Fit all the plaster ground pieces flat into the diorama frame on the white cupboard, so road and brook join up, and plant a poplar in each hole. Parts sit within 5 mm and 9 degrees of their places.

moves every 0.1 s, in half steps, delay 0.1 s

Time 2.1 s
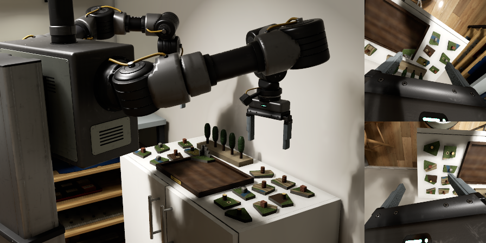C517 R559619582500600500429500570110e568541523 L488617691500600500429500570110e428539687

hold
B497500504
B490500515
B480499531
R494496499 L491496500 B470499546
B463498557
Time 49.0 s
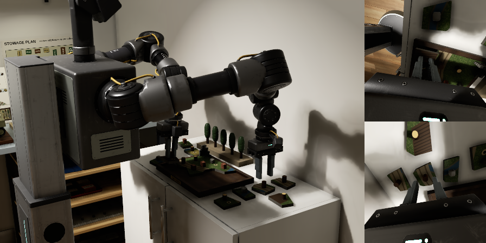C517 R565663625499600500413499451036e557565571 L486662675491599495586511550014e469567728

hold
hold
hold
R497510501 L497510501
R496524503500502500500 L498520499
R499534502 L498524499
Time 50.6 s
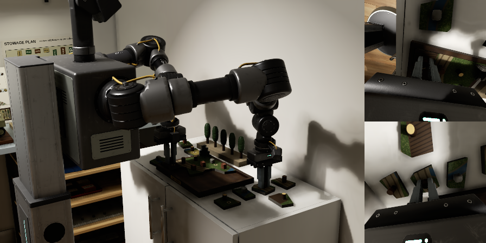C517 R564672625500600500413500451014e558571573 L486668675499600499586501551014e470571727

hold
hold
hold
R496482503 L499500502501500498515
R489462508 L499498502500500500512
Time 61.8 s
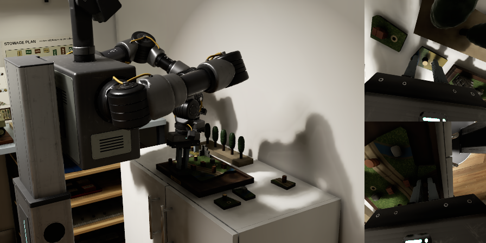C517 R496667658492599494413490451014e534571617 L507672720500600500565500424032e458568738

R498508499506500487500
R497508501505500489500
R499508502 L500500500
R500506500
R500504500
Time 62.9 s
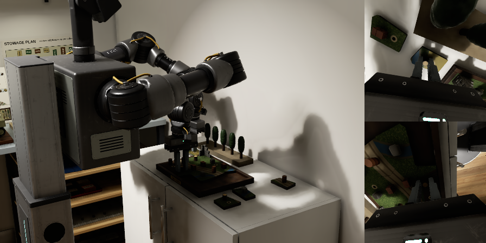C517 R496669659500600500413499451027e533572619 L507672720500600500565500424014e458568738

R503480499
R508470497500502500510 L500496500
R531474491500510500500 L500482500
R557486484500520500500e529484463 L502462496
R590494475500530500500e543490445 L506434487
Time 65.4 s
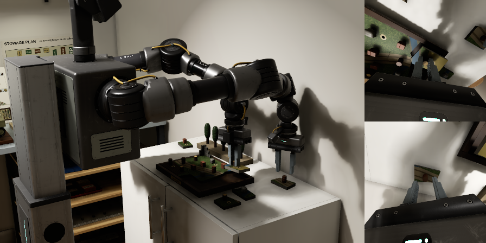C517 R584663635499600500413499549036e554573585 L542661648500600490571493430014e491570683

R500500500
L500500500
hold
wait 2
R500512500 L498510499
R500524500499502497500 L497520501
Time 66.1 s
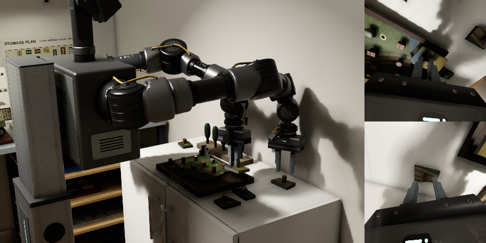C517 R584663635499600500413499549036e554573585 L542661648500600490571493430014e491570683

R498534499e501514503 L497524501
R499534502 L501518503
R500528500 L499510502
R500518500500500500464 L498504504
L499502506
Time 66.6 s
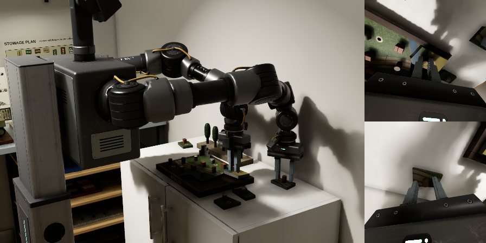C517 R584671635500600500413500550036e554577587 L542666648500600490571493430014e492573683

L499502506504500500500
L498504504511500501500
L500506500516500499500
L501508498513500500500
R500500500 L502510501
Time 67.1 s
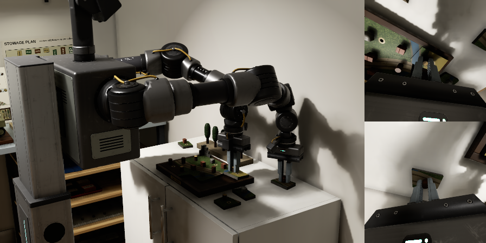C517 R584672635500600500413500550014e554578587 L542667649500600495571497430014e492573680

L501508503
L501504503
L501502503501500498500
hold
hold
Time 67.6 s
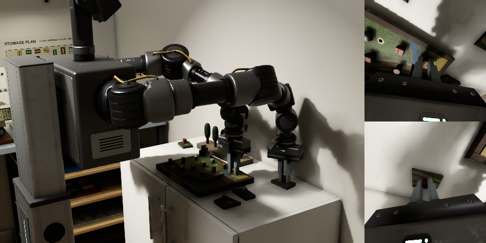C517 R584672635500600500413500550013e554578587 L542669649499600499571500430014e493574678

hold
L501500503500500500515
L501498503500500500512
L501496503
R500498500500498500500 L501490503
R496490500500494500500 L497478501
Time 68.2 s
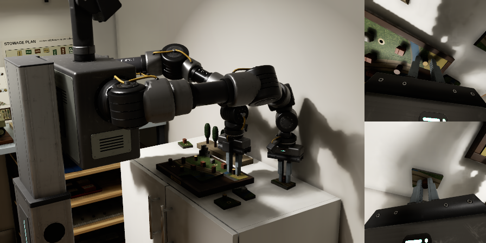C517 R584672635500600500413500550013e554578587 L542668649500600500571500430026e493574678

R491482500500486500500 L495468506500502500510
R481474502500468500500 L486468529500504500500
R470472503497448501500 L477472556500506500500e483464561
R460470505497430501500 L463476589500510500500e473458587
R453472506497420501500 L452478610500514500500
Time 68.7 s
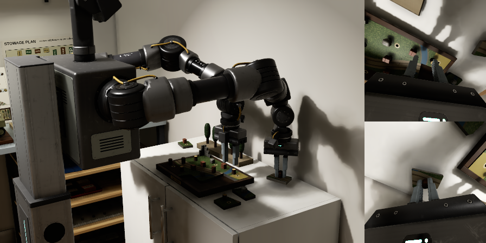C517 R579667636500600499403501523013e554573585 L538661657500600500569500427036e491568685

R449472504497414501500e493452501 L446480623500516500500
R450472502495410502500e488452510 L445484625500516500500
R450476502496410503500e488458510 L444488626499514502500
R449484504496412504500e493478505 L444494626499516502500
R450488502496412504500e494482504 L444498626500516500500
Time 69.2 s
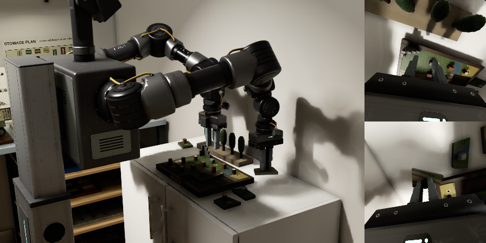C517 R566660636501600497415499447013e552561586 L524657689500600500558500419036e477559713

R451488505496410503500 L445502625502516501500
R451488505496412503500 L446506623502514501500e432510578
R449488504496410504500 L444510626500516500500e429518576
R450488502495412506500e489484513 L445516625500516500500e426528573
R449490504495410506500e492490512 L448516624500514500500e430526561
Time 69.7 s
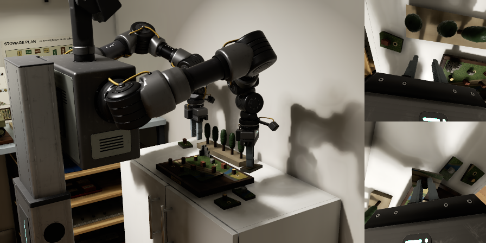C517 R553657637502600494481494402013e549555589 L510659722500600500545500411036e459559735

R449494504495410506500e488486516 L453516608502512501500e439528550
R452496503496412507500e482478522 L460514590502512501500e450526538
R452498503496414507500 L473510558
R452498503496414507500 L487508531500504500500
R457508501495422506500 L496506512
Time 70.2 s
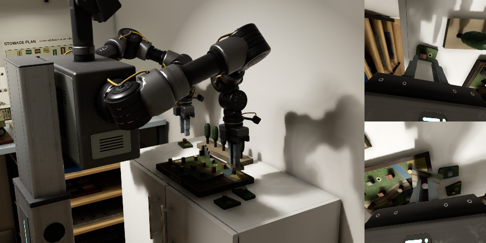C517 R540656638502600491558491419013e546551593 L499662745500600500537500407036e444565747

R466516501496436507500 L499504502
R477520502497458505500 L501502498
R487518500499478502500
R494516499
R498510499e504512500 L500500500
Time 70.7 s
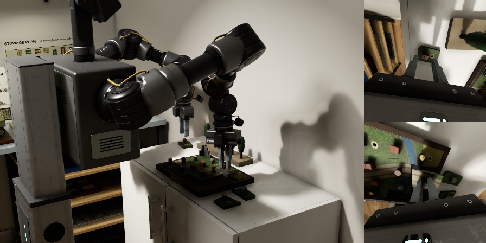C517 R533659639503599489586492449013e543551599 L499663746500600500536500407036e444566747

R500506500500500500500e509516495
Re510516494
hold
hold
R500500500
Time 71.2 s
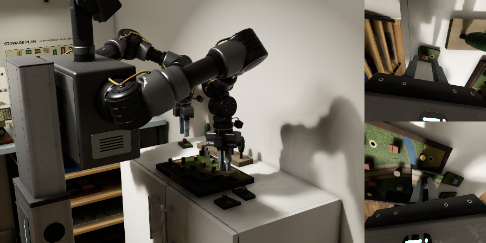C517 R533661639503599490586492450013e544554598 L499663746500600500536500407036e444566747

hold
R500502500
R502510501502500501500
R502520501
R501522498502500501500
R500518500
R499512502
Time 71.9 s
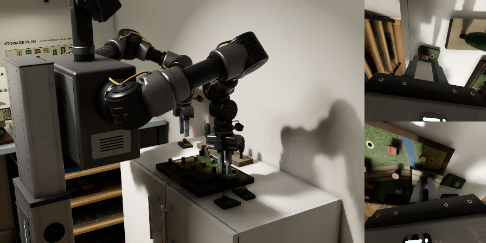C517 R533665639502600490586493450013e545557598 L499663746500600500536500407036e444566747

R497508505
R497506505502500501500
R497504505505500503500
R499506502512500504500
R500508500514500503500
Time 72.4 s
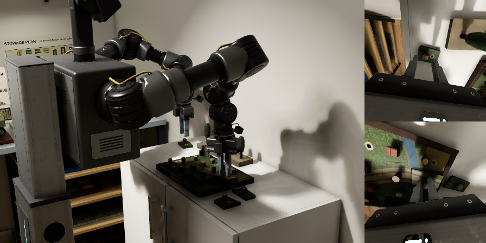C517 R533667640502600492586495450013e546559599 L499663746500600500536500407036e444566747

R501508498513500502500
R502506501
R501504503502500501500
R499504502
hold
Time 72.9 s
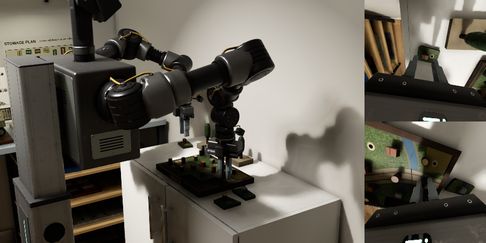C517 R533669640500600500586500450013e549561594 L499663746500600500536500407036e444566747

hold
R502500501500500500514
R502498501500500500512
R502496501
R499490497
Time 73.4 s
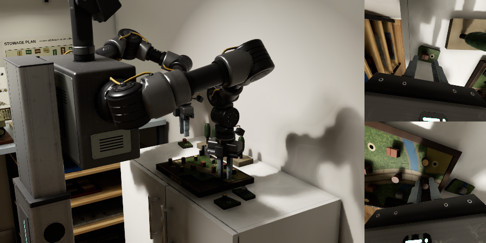C517 R533669640500600500586500450027e549561594 L499663746500600500536500407036e444566747

R498478495
R498466486500500500510
R496470458
R493482428500498500500
R492494394e521482421
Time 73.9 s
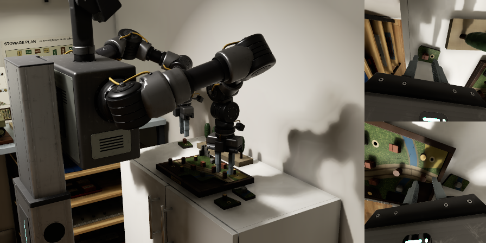C517 R533663636500600500586500450035e550557589 L499663746500600500536500407036e444566747

R491500375500498500500e526496402
R488500380498498499500e528514398
R490502399
R493502432497498501500
R497502465
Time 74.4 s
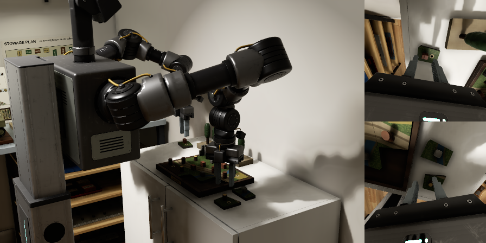C517 R531662610501600500587500451035e556557566 L499663746500600500536500407036e444566747

R499502488
R499504497
hold
R501502498
hold
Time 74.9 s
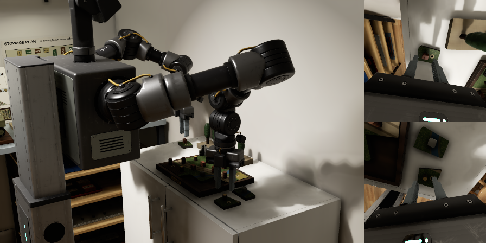C517 R530663603500600499588500452035e557558562 L499663746500600500536500407036e444566747

R500500500
R499502502
R497510501
R496522498503502499500e509532495
R498532499e511550492
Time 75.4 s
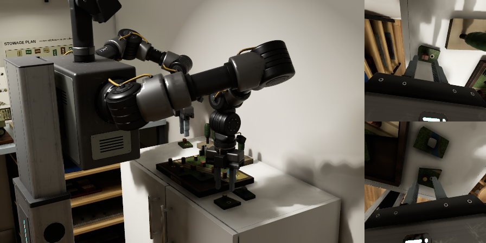C517 R530664603500600499588500452035e557559562 L499663746500600500536500407036e444566747

R501536498e508548497
R500530500
R500516500
R498508499
hold
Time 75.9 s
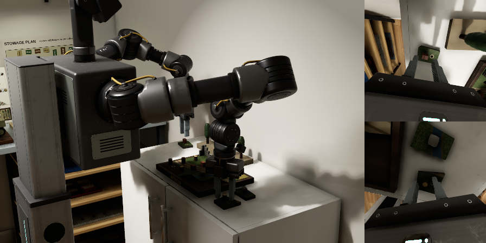C517 R530672603500600500587500451035e559568562 L499663746500600500536500407036e444566747

hold
R500500500500500500465
hold
hold
hold
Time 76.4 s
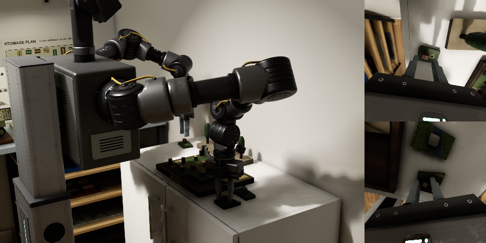C517 R530672603500600500587500451020e559568562 L499663746500600500536500407036e444566747

hold
hold
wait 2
R499486506
R496470516497500501500
R490452538496500500500
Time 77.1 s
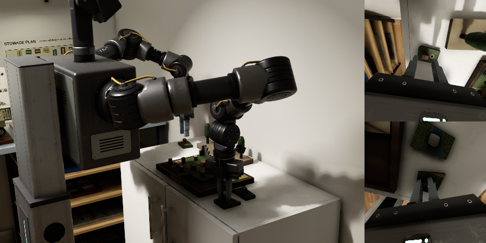C517 R530671604500600500587500451014e559568562 L499663746500600500536500407036e444566747

R484446564494500499500
R479458592491500500500
R475476608491502500500
R476490602491502500500e459488614
R482496582494500499500
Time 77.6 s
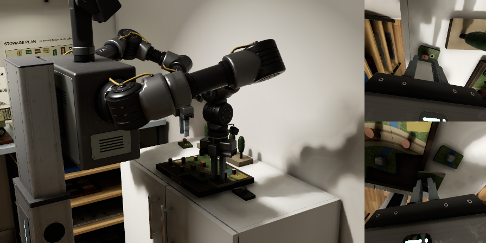C517 R526661622500600494587497451014e553559582 L499663746500600500536500407036e444566747

R488500552496500498500
R493502528
R497504510
R499506502
R500506500
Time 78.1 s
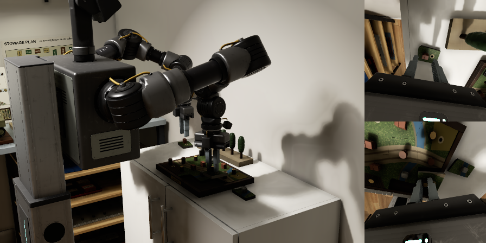C517 R523661635501600491587494450014e547559596 L499663746500600500536500407036e444566747

R500504500
hold
hold
hold
R501510498499500502500
R501520498
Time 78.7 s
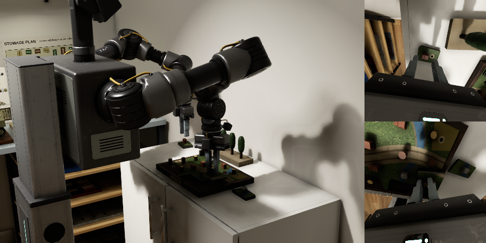C517 R523662635501600491587494450014e547560596 L499663746500600500536500407036e444566747

R501522498497500501500
R500518500
R500510500
R499504502
R499502502503500499500
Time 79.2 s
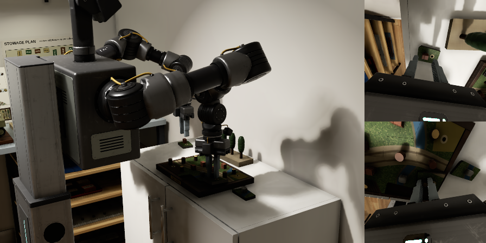C517 R523666635500599489587494451014e547563597 L499663746500600500536500407036e444566747

R500502500506500501500
R501504498511500501500
R501508498516500499500
R500510500513500500500
R499510502
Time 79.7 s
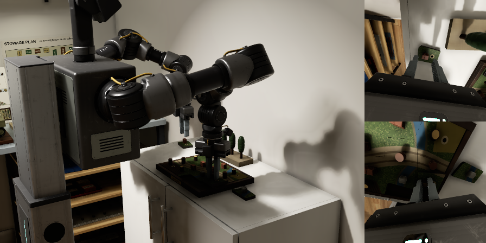C517 R523667635500600497587498450014e550565594 L499663746500600500536500407036e444566747

hold
R499504502
hold
hold
hold
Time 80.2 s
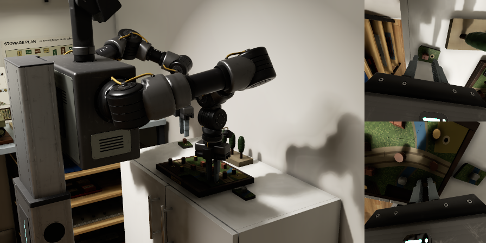C517 R523669635500600499587499450014e550566592 L499663746500600500536500407036e444566747

hold
R500500500500500500514
R500498500500500500512
R500496500
R500490500
R504480497500502500500
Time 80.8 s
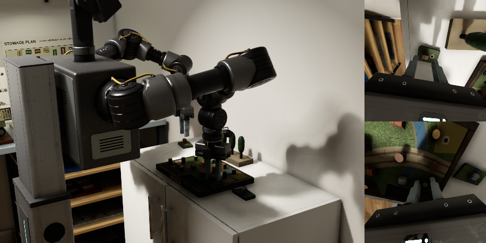C517 R523668635500600499587500450026e551566592 L499663746500600500536500407036e444566747

R510472494500506500510
R526476479500516500500
R545484464500530500500
R570494445500544500500
R583498436500554500500e526498412
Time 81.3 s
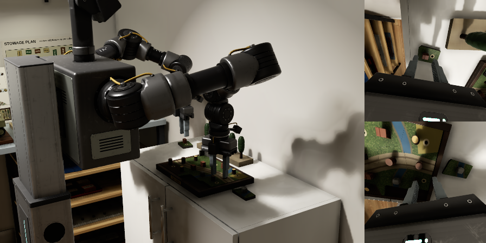C517 R530663630500600500578500437036e553562585 L499663746500600500536500407036e444566747

R583498436500552500500e519496416
R568498449500544500500
R544498466500530500500
R522498482498516499500
R508502493
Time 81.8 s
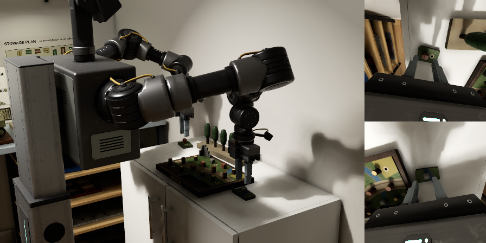C517 R547663617500600500549500413036e557562566 L499663746500600500536500407036e444566747

R503504499
hold
hold
hold
R498512499
R497524501503502499500
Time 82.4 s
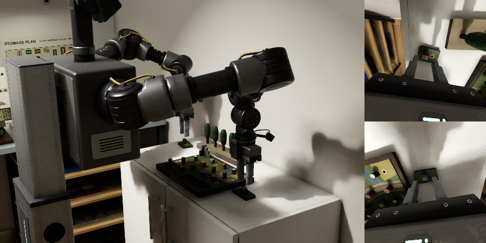C517 R547663616500600499548499412036e558563566 L499663746500600500536500407036e444566747

R497534501
R500536500
R498528499
R500518500
hold
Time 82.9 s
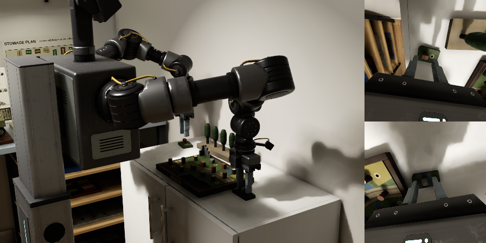C517 R547671617500600500547500412036e559569566 L499663746500600500536500407036e444566747

hold
hold
R500500500500500500464
hold
hold
